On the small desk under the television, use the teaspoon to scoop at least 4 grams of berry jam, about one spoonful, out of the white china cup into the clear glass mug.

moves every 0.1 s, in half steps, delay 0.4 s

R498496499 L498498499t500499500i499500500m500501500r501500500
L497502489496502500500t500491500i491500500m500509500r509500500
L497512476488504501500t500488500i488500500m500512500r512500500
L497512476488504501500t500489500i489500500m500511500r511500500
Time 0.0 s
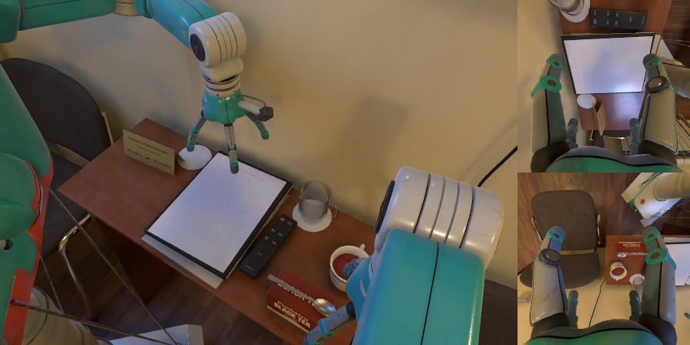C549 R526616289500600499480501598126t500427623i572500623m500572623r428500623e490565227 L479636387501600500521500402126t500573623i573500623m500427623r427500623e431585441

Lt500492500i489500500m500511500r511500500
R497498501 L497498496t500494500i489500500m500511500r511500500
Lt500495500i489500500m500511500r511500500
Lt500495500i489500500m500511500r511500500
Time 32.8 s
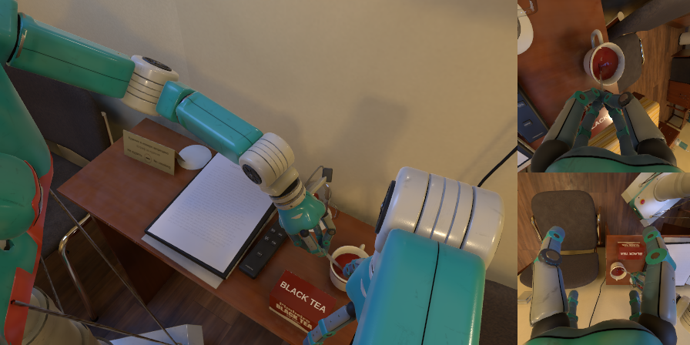C549 R526616289499600499480501598126t500427623i572500623m500572623r428500623e490565227 L524665344550582473586449506000t500502621i505500622m500493622r493500622e441617404

L466514505487500434500i472493477m495538457e374588481
L467512503486500432500i472493477m495538457e362592440
L471508503489498435500i472493477m494538458
L476496503495498454500i472493477m494538458
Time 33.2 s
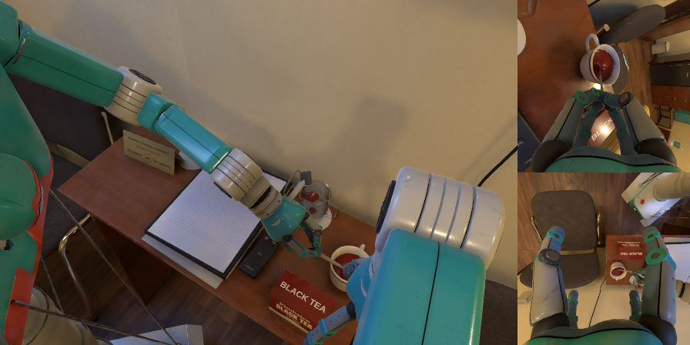C549 R526616289499600499480501598126t500427623i572500623m500572623r428500623e490565227 L519667345575559470564424509000t500502621i505500622m500493622r493500622e424630409

L479484505497500476500i472493477m494538458
L491480504i472493477m494538458
L496490503500498496500i472493477m494538458
Lt500482487i472493477m494538458
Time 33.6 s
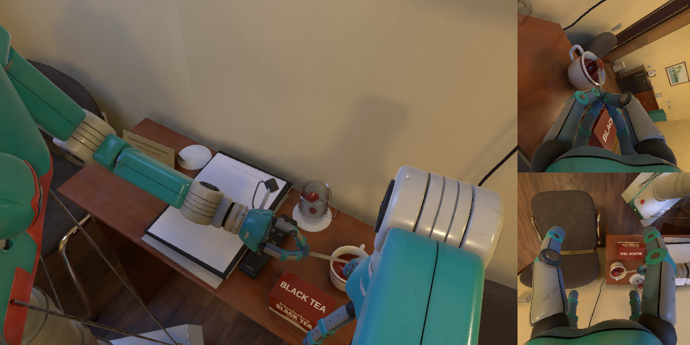C549 R526616289499600499480501598126t500427623i572500623m500572623r428500623e490565227 L514669345592522467529405515000t500502621i505500622m500493622r493500622e403643397

Li472493477m494538458
Li472493477m494538458
Li472493477m494538458
Li472493477m494538458
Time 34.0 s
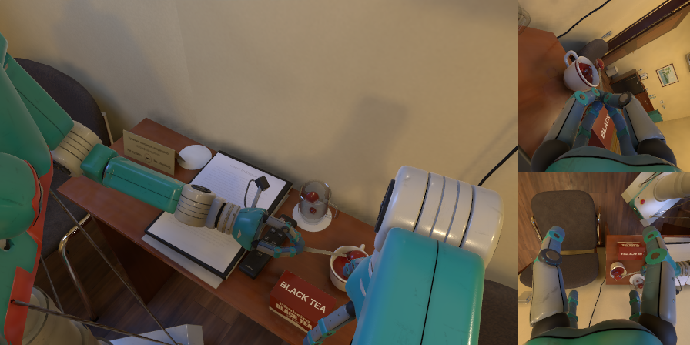C549 R526616289499600499480501598126t500427623i572500623m500572623r428500623e490565227 L512666346593515467521403515000t500502621i505500622m500493622r493500622e396646392

Li472493477m494538458
Li472493477m494538458
Li472493477m494538458
Li472493477m494538458
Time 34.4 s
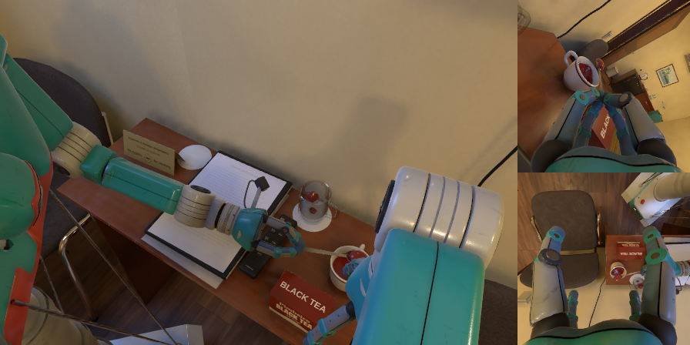C549 R526616289499600499480501598126t500427623i572500623m500572623r428500623e490565227 L512666346593515467521403515000t500502621i505500622m500493622r493500622e396646391

L493492512i472493477m494538458
L486484531499500502500i472493477m494538458
L479480548500498504500i472493477m494538458
L475476559500496504500i472493477m494538458
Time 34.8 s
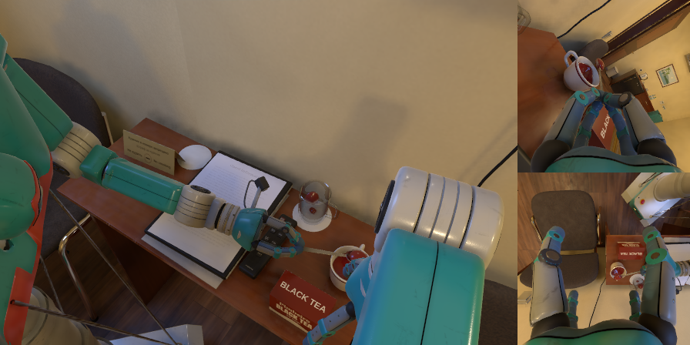C549 R526616289499600499480501598126t500427623i572500623m500572623r428500623e490565227 L512666346593515467521403515000t500502621i505500622m500493622r493500622e396646391

L473478565502494505500i472493477m494538458
L470480566501490507500i472493477m494538458
L472484562500484509500i472493477m494538458
L474484558502480510500i472493477m494538458
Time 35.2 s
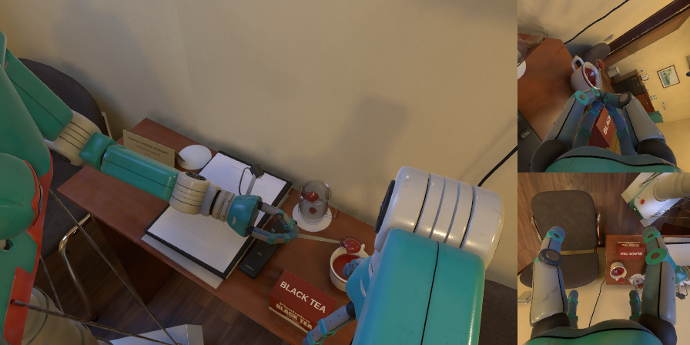C549 R526616289499600499480501598126t500427623i572500623m500572623r428500623e490565227 L509663354593517468523404516000t500502621i505500622m500493622r493500622e394645399

L477482551501478512500i472493477m494538458e470498509
L480482546500476513500i472493477m494538459
L489474537493478521500i472493477m494538459
L501464528487480534500i472493477m494538459
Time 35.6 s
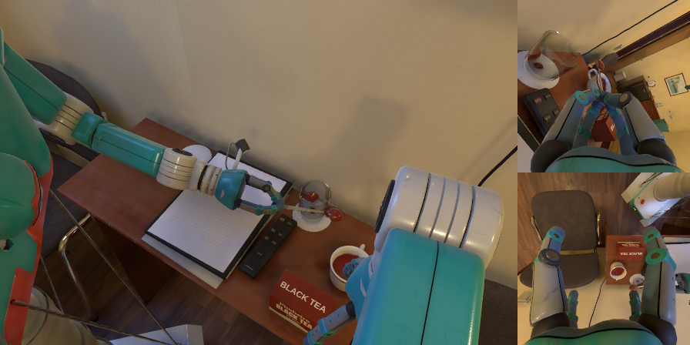C549 R526616289499600499480501598126t500427623i572500623m500572623r428500623e490565227 L503660368595523477527405518000t500502621i505500622m500493622r493500622e388642411

L513462514471480541500i472493477m494538458
L521468502457474543500i472493477m494538458
L526472498448466543500i472493477m494538459e567504463
L530476498444456541500i472493477m494538459
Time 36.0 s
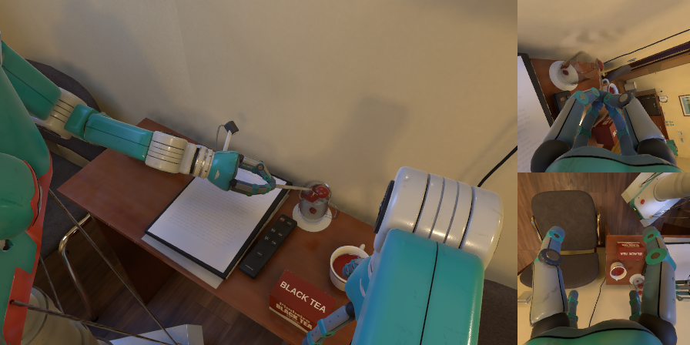C549 R526616289500600499480501598126t500427623i572500623m500572623r428500623e490565227 L500655379592540493540413529000t500502621i505500622m500493622r493500622e387639417

L531486501443446535500i472493477m494538459
L529494504444438529500i472493477m494538459
L527502505446432526500i472493477m494538459
L525506504450428521500i472493477m494538459
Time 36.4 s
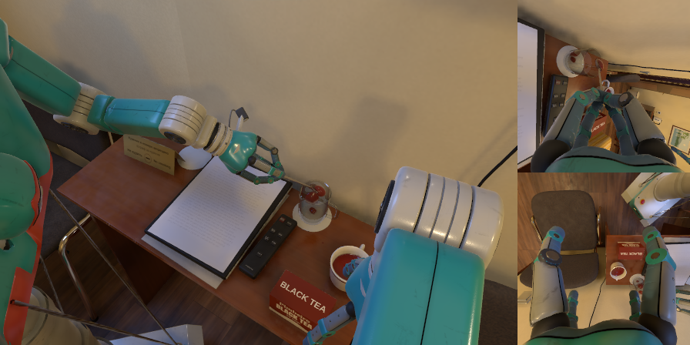C549 R526616289500600499480501598126t500427623i572500623m500572623r428500623e490565227 L504650379579561494551441562000t500502621i505500622m500493622r493500622e398639415

L520514504458430519500i472493477m494538459
L518522505464436517500i472493477m494538459
L514526503473448513500i472493477m494538459e522494446
L508528502485466508500i472493477m494538459e511498463
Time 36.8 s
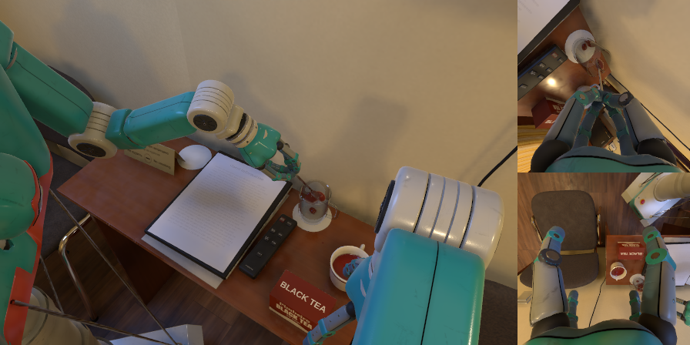C549 R526616289500600499480501598126t500427623i572500623m500572623r428500623e490565227 L511650380566575499520484597000t500502621i505500622m500493622r493500622e410640399

L504518502494482503500i473493477m494538459
Li473493477m494538459
Li473493477m493538459
Lt500479483i471494473m495539453r538500460
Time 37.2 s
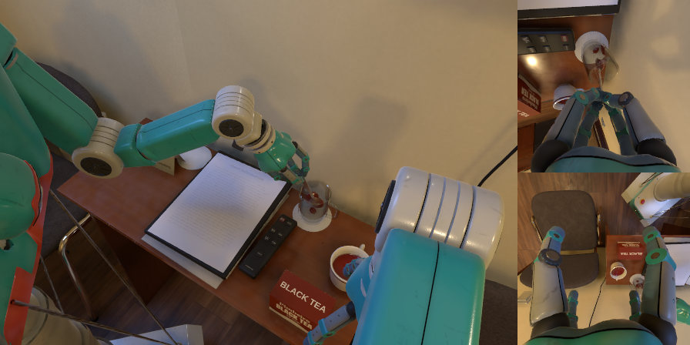C549 R526616289499600499480501598126t500427623i572500623m500572623r428500623e490565227 L514657381556583506475509596000t500502621i505500622m500493622r493500622e417639384

Li471494473m495539453
Li471493474m495539454
Li471493474m495539454
Li471493474m495539454
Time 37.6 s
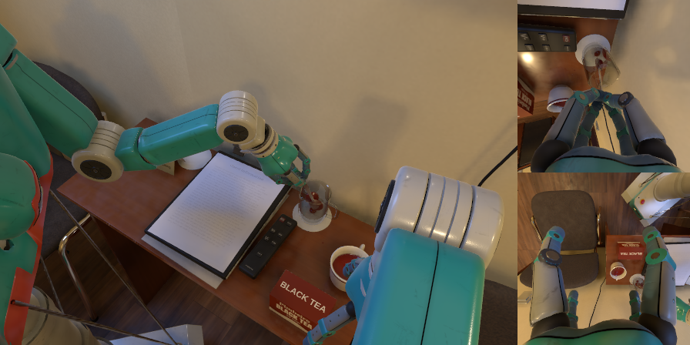C549 R526616289499600499480501598126t500427623i572500623m500572623r428500623e490565227 L515658381555583507472510596000t500502621i505500622m500493622r493500622e417639383

Li471493474m495539454
L498498504i471493474m495539454
L496502512500498500500i471493474m495539454
L494502515i471493474m495539454
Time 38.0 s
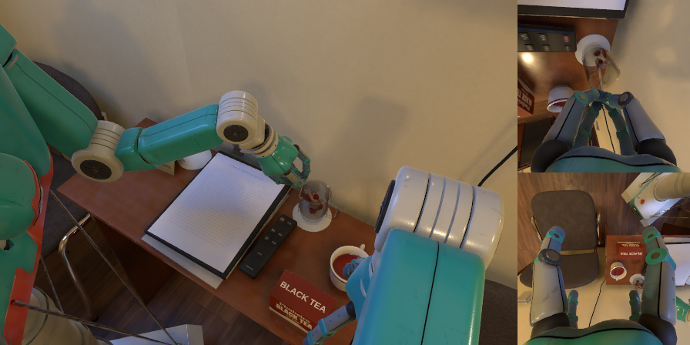C549 R526616289499600499480501598126t500427623i572500623m500572623r428500623e490565227 L515658381555583507473510596000t500502621i505500622m500493622r493500622e417639383

L494502515500496500500i471493474m495539454
L494500515i471493474m495539454
L494498515499498497500i471493474m495539454
L495496513499498497500i471493474m495539454
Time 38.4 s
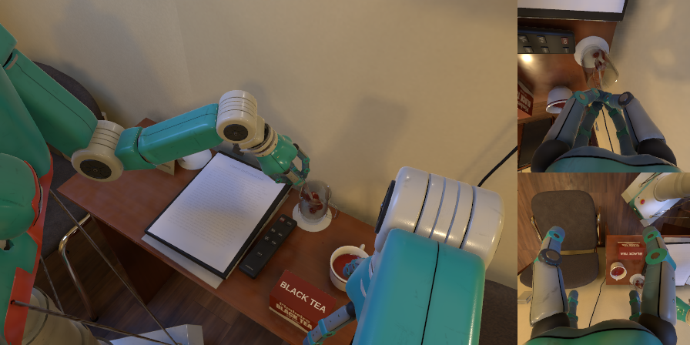C549 R526616289499600499480501598126t500427623i572500623m500572623r428500623e490565227 L514659383555583508472510595000t500502621i505500622m500493622r493500622e417640384

L495494509i471493474m495539454
L494492506i471493474m495539454
L496488503i471493475m495539454
L497486501i472493475m495539454
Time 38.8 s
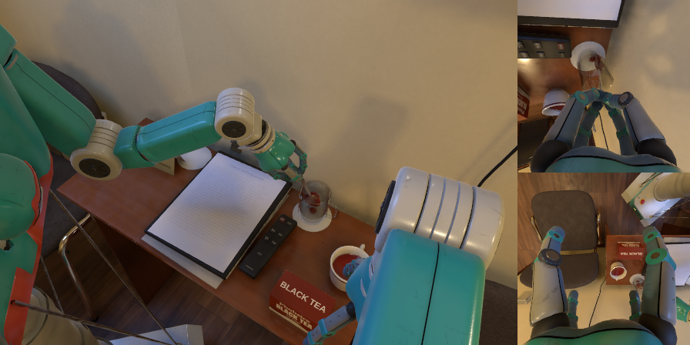C549 R526616289499600499480501598126t500427623i572500623m500572623r428500623e490565227 L513659386556583508470511595000t500502621i505500622m500493622r493500622e416640385

L497484501i472493475m495539454
L497482501i472493475m495539454
L498482499i472493475m495539454
L498482499i472493475m495539454
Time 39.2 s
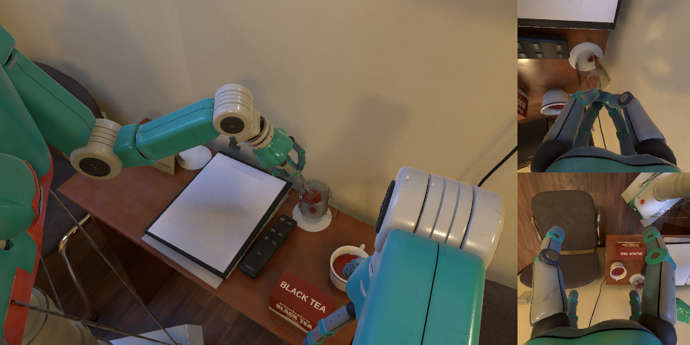C549 R526616289499600499480501598126t500427623i572500623m500572623r428500623e490565227 L513658387556583508470511595000t500502621i505500622m500493622r493500622e415640386

L498480499i472493475m495539454
L497478501i472493475m495539454
L497478501i472493475m495539454
L497480496i472493475m495539454
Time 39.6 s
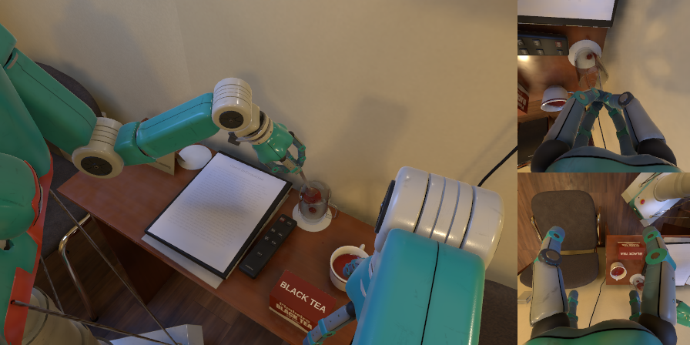C549 R526616289499600499480501598126t500427623i572500623m500572623r428500623e490565227 L512655387556583509470511595000t500502621i505500622m500493622r493500622e416640386

L500480491i472492475m495539454
L501482485502502501500t500480484i472492475m495539454
L502484479502504501500i472492475m495539454
L500482479504510500500i472492475m495539453
